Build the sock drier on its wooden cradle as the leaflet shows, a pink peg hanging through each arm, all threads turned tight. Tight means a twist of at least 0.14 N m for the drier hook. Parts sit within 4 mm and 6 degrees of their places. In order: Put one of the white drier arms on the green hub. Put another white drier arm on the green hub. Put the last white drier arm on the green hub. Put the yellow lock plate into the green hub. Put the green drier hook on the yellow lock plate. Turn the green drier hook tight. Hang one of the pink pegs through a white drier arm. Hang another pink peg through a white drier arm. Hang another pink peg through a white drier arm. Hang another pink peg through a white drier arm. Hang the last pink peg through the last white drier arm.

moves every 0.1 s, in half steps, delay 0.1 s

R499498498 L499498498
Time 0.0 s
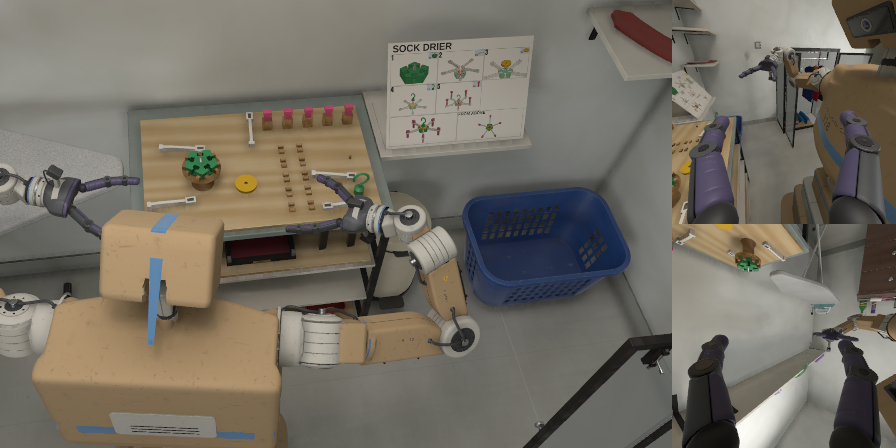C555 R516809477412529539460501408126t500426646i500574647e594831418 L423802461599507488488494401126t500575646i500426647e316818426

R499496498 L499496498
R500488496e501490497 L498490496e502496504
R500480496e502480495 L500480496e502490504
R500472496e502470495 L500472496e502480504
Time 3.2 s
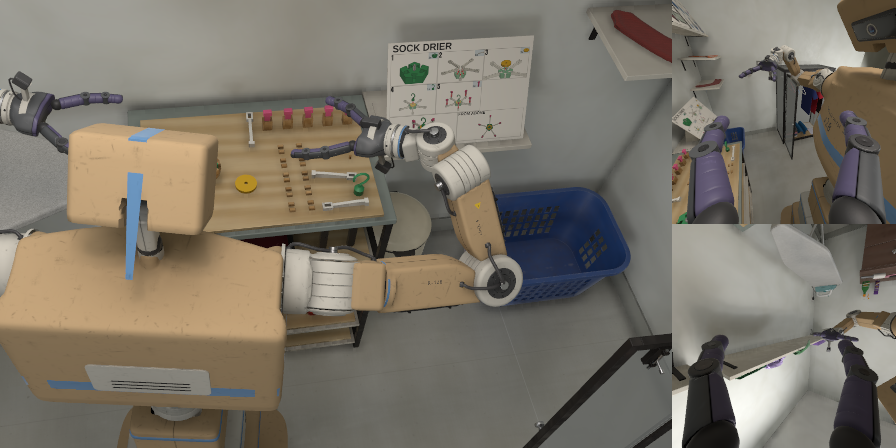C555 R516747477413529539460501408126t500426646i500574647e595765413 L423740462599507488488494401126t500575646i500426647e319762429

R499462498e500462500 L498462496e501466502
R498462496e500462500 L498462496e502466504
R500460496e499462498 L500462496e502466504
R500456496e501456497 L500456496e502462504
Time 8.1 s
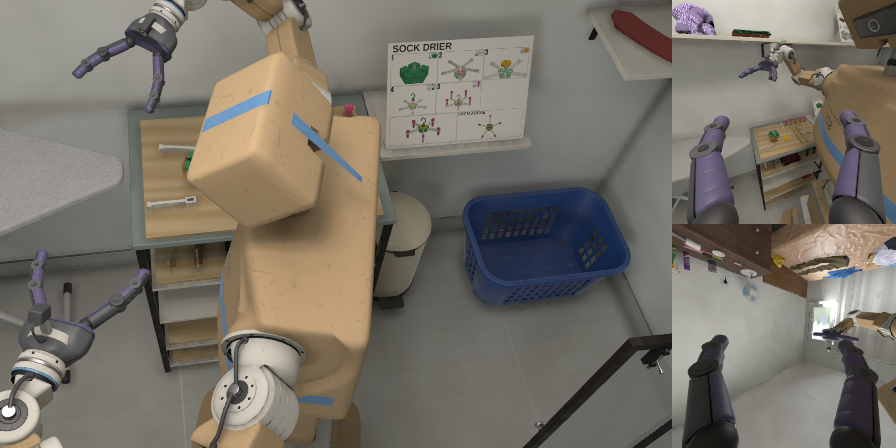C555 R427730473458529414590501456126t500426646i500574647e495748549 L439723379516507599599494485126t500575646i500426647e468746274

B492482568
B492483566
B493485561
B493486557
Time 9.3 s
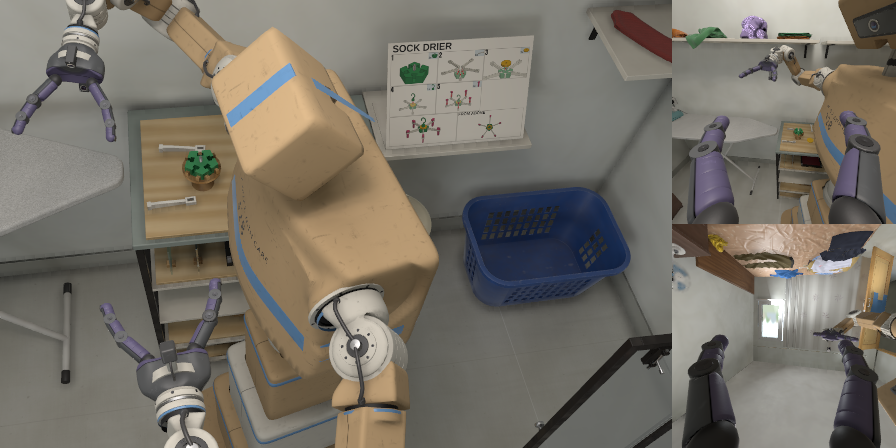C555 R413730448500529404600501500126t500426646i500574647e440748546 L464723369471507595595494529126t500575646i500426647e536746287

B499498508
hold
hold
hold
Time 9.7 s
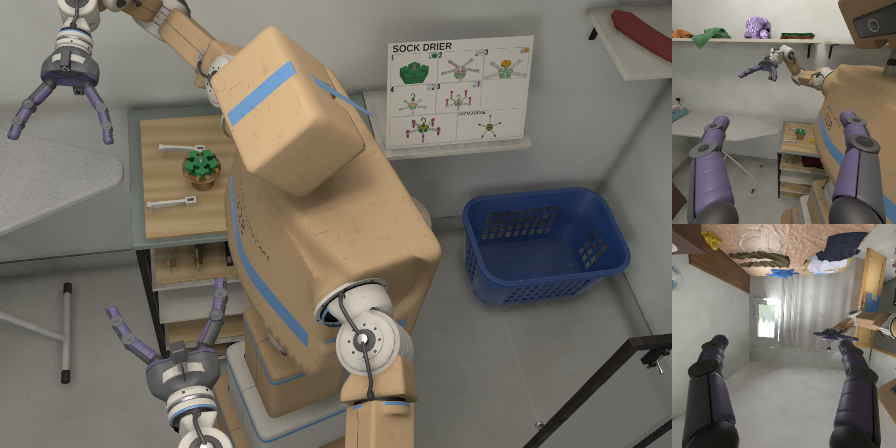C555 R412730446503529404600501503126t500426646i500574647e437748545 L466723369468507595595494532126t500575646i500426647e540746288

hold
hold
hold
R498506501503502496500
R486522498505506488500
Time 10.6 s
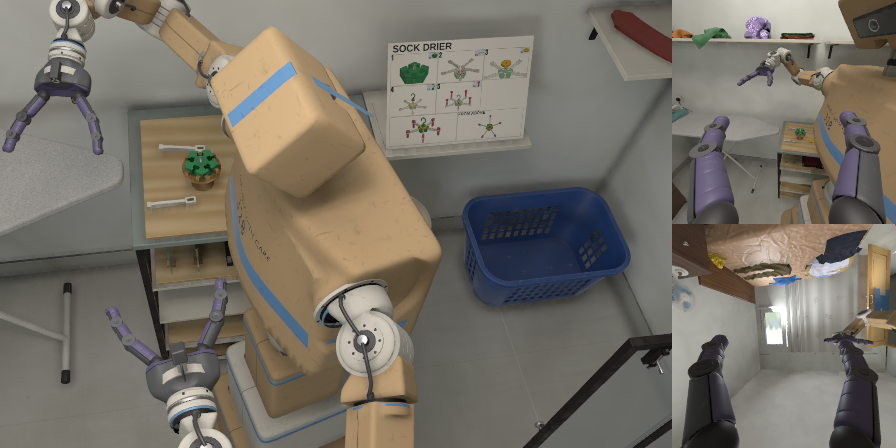C555 R406739446500534406599487495126t500426646i500574647e437748545 L466723368469507595595494532126t500575646i500426647e540746288

R453646522533532454500e496500497
R460670536539536449500e494498496
R474690556546538448500e496502497
R493704580553538449500e496506496
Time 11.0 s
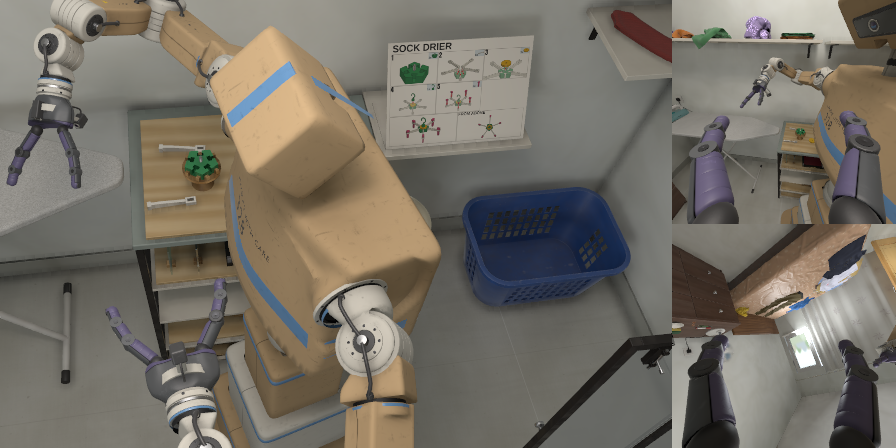C555 R395770449497554416586459470126t500426646i500574647e436748544 L466723368469507595595494532126t500575646i500426647e540746288

R515704602559536452500e495508494
R540698623564536454500e498506496
R560682642566534458500e496508496
R575660655565528461500e498510496
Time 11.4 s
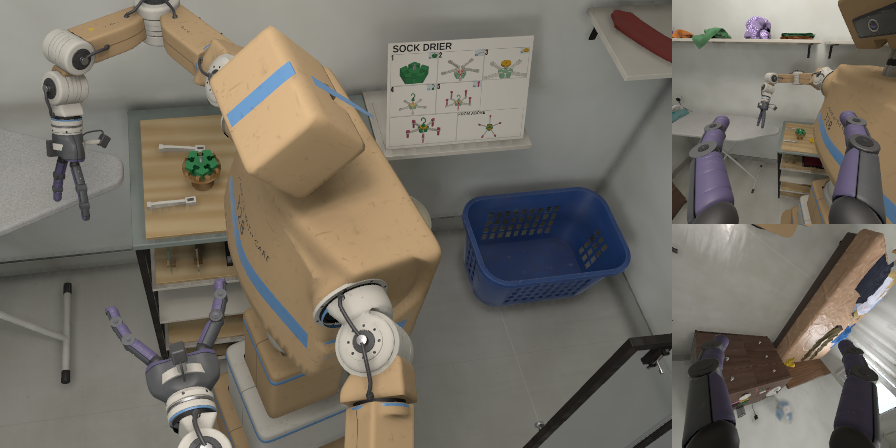C555 R397813470503583444557452433126t500426646i500574647e436749544 L466723368468507595595494532126t500575646i500426647e540746288

R584632657563524466500e498510496
R584598650560518472500e502508499
R581570638554514478500e499508498
R574548620546510481500e499506498
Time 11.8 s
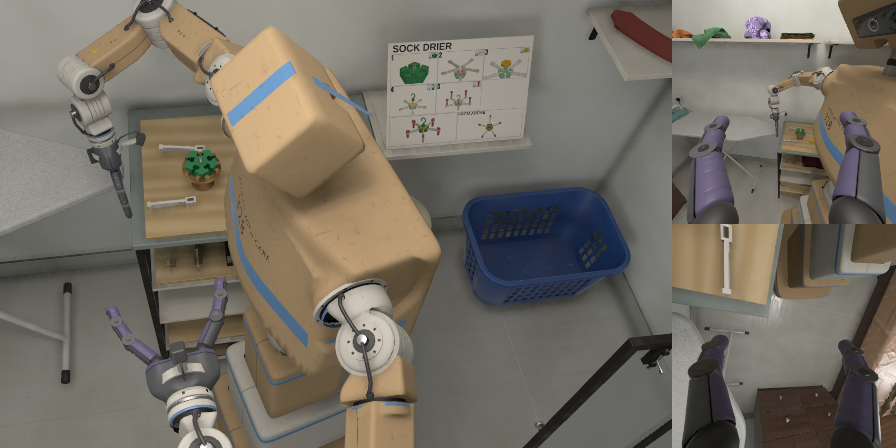C555 R413843503520596482533476409126t500426646i500574647e437750545 L466723368469507595595494532126t500575646i500426647e540746288

R558530594535506485500e502506499
R542516566526504489500e498506496
R525506537515502495500
hold
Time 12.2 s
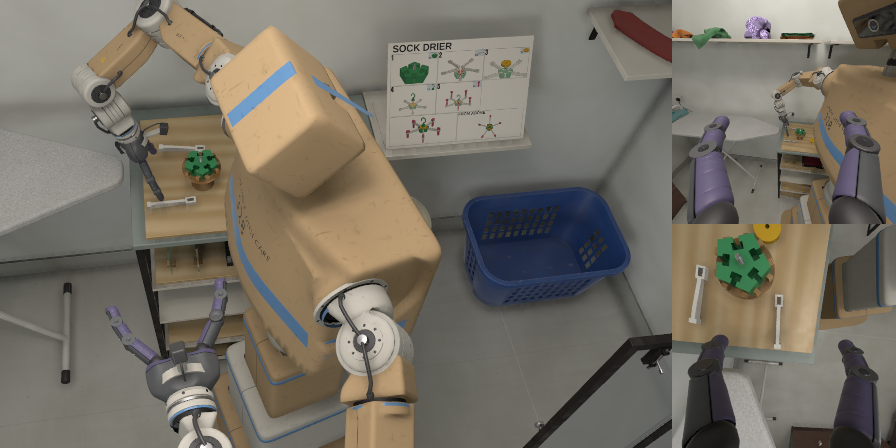C555 R426851525531595506526497403126t500426646i500574647e437751545 L466723369469507595595494532126t500575646i500426647e540746288

hold
hold
R502498499
Rt500502500i500498500
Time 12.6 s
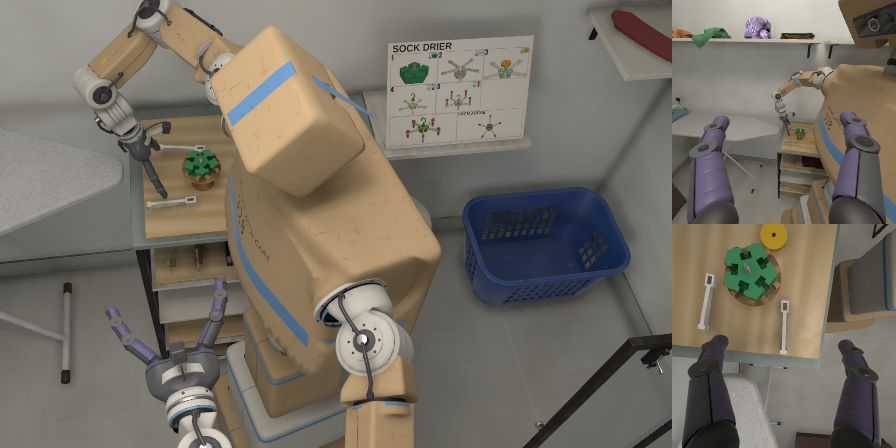C555 R427851526531595508526500403126t500426646i500574647e437751545 L466723368469507595595494532126t500575646i500426647e540746288

R503510501t500512500i500488500
R503528501t500512500
R503552501t500510499i500489499
R504572498t500507500i500490500
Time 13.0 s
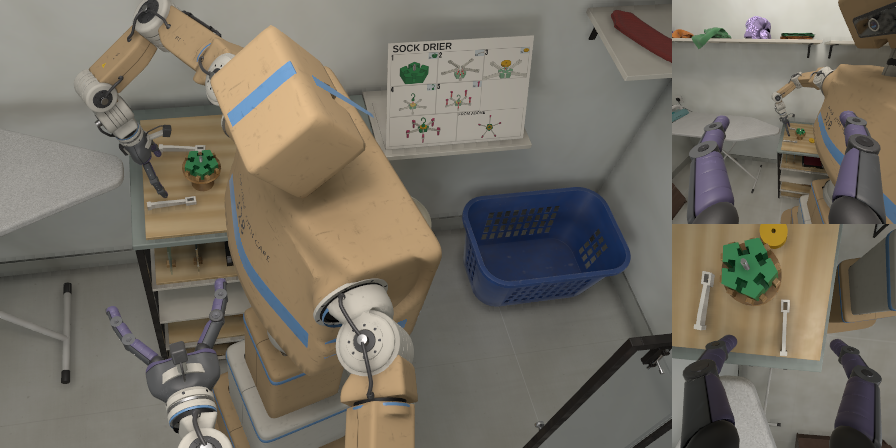C555 R427855526532595508526500403109t500437646i500562647e437753544 L466723368469507595595494532126t500575646i500426647e540746288

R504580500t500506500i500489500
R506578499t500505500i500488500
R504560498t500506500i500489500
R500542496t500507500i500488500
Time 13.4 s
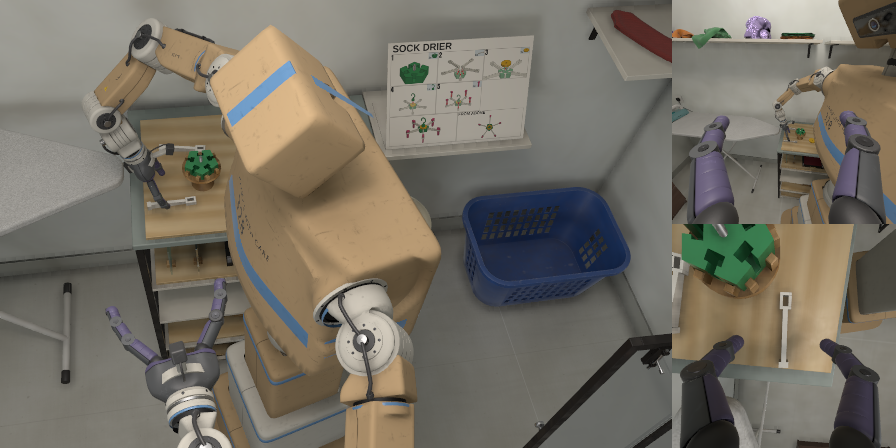C555 R428872526532594508526499403088t500445646i500549647e435763538 L466723368469507595595494532126t500575646i500426647e540746288

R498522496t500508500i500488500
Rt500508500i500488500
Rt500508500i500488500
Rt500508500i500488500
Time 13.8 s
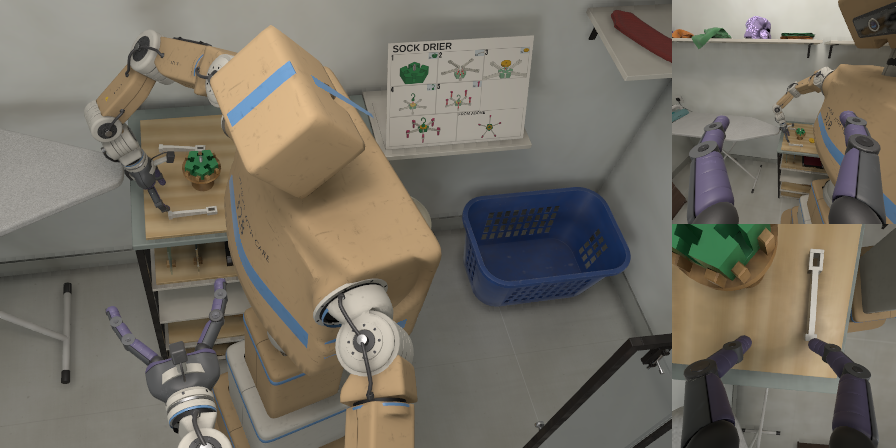C555 R427877526532594508526500403064t500455646i500535647e435768535 L466723368469507595595494532126t500575646i500426647e540746288

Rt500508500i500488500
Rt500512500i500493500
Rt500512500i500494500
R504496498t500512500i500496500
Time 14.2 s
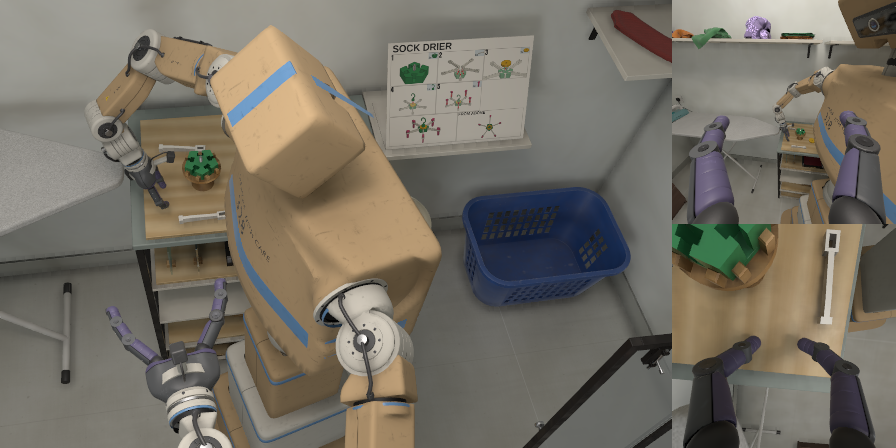C555 R427876526531595508526500403037t500469646i500523647e435768535 L466723368469507595595494532126t500575646i500426647e540746288

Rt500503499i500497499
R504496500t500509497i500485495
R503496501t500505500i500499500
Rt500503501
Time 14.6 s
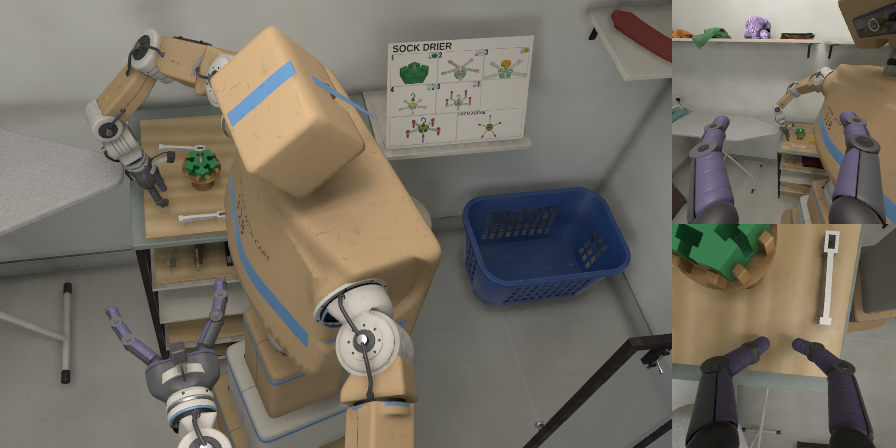C555 R427876526531595508526500403020t500477645i500514645e435768535 L466723368469507595595494532126t500575646i500426647e540746288

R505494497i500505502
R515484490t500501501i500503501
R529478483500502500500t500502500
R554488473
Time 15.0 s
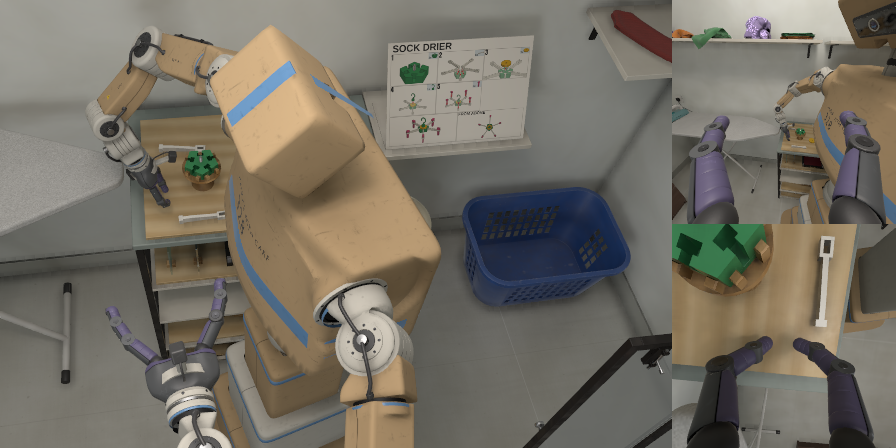C555 R429874524531595508526500403023t500479646i500519647e435767536 L466723368469507595595494532126t500575646i500426647e540746288

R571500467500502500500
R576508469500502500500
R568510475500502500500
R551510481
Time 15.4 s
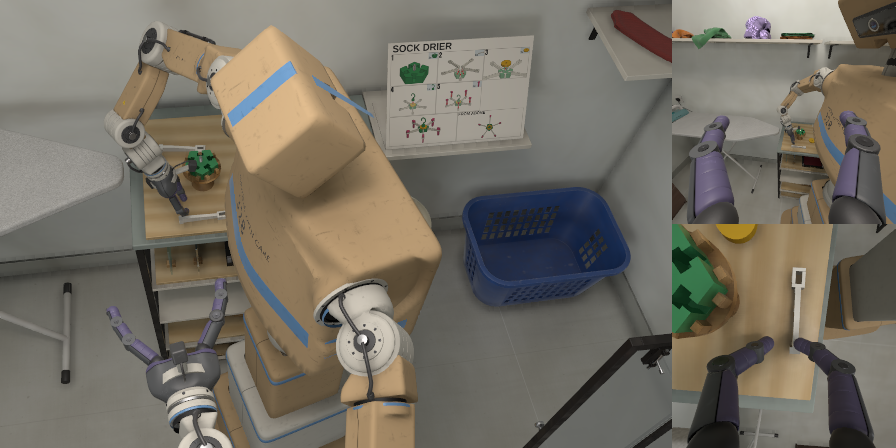C555 R444875518531595508524501403023t500480646i500519647e439766540 L466723368469507595595494532126t500575646i500426647e540746288

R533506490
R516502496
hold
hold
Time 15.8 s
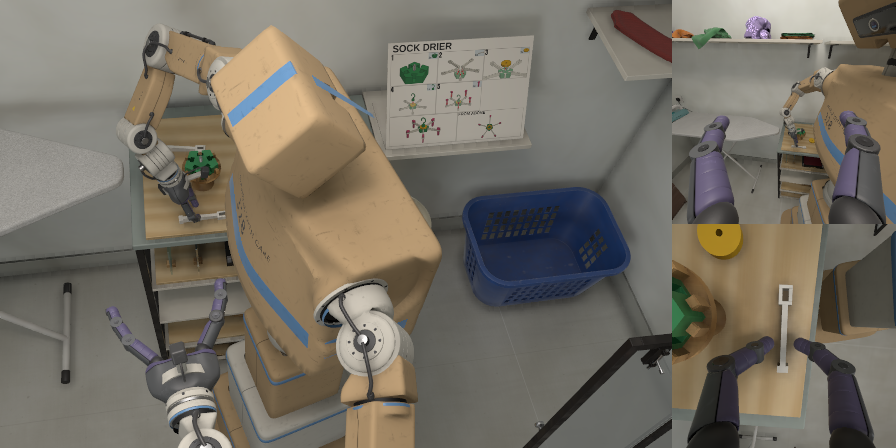C555 R448877516531595508524501403023t500480646i500519647e440767540 L466723368469507595595494532126t500575646i500426647e540746288

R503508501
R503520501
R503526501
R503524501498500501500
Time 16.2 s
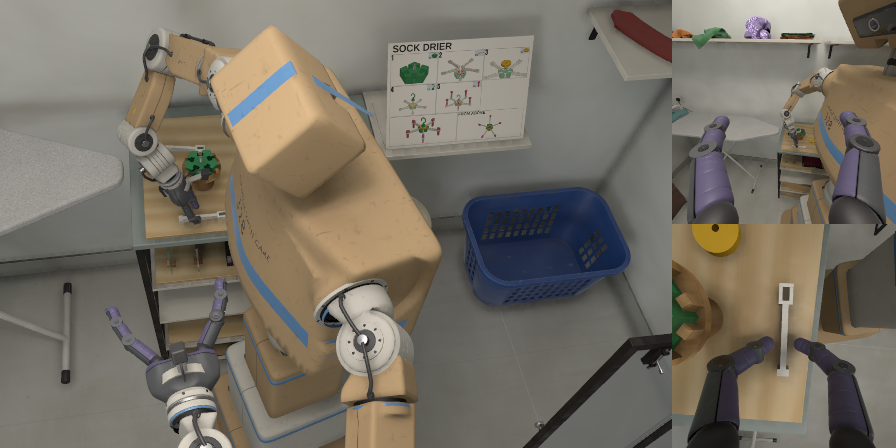C555 R448880516532595508524500403023t500480646i500519647e440769539 L466723368469507595595494532126t500575646i500426647e540746288

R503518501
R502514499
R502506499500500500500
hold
